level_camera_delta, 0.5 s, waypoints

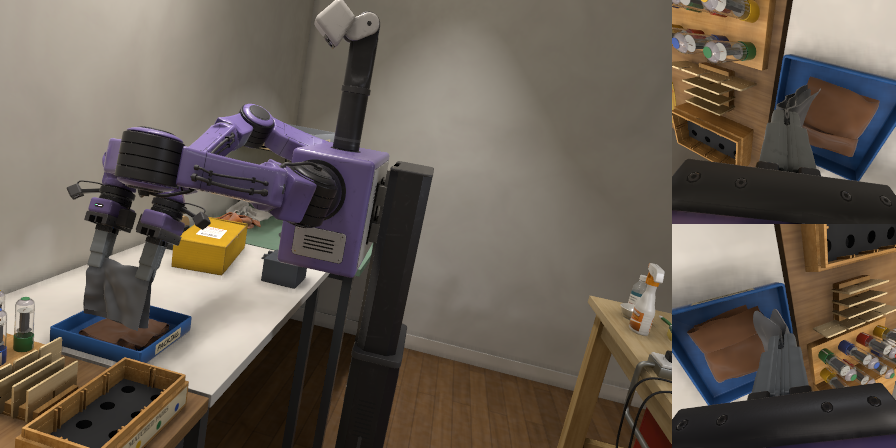R -318 389 1012, -12 92 -36, -21 -38 -90, 4. L -425 388 1039, -5 92 -38, 22 38 90, 4. Base. Camera 554, 4 22 98, 99 -17 0

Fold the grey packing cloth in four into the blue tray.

R497533486479500505500 L496532485479500506501 B500500500
